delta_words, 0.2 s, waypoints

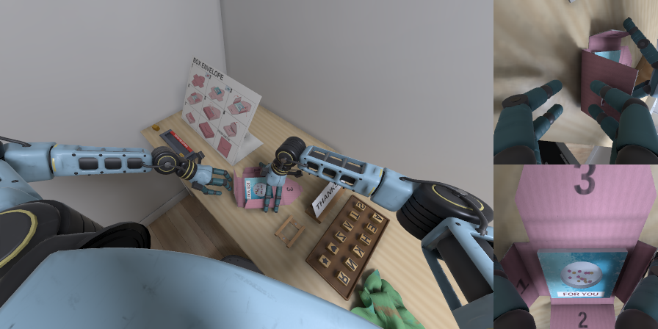R 77 576 293, -21 98 0, 4 1 -100, 112, tips 18 -95 112, 19 95 113, -19 95 112, -19 -96 111. L -84 539 279, 65 76 2, 76 -65 3, 34, tips 19 26 131, 19 -25 131, -19 -25 131, -19 26 131. Base. Camera 586, 0 82 57, 100 0 0

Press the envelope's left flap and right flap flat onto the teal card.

R down 3 near 1 tipaway 0t500501501i500500500m500500500r500501502 L right 1 down 2 tipright 1 open 1t500500500i500500500m500499501r500500500 B500500500
